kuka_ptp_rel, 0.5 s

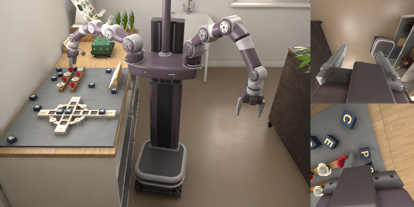R joints 115 76 -1 49 10 43 -30, -177 -756 71, 0 -26 -96, -100 2 0, 50. L joints 43 43 6 88 0 43 -43, 397 502 161, 0 0 -100, 0 -100 0, 94. Torso joints 821. Base. Camera 1552 224 932, -82 -15 -55, -18 98 0

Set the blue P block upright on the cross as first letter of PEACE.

R: PTP_REL {A1 0.93, A2 3.41, A3 0.01, A4 -2.71, A5 1.56, A6 -0.53, A7 -3.52}
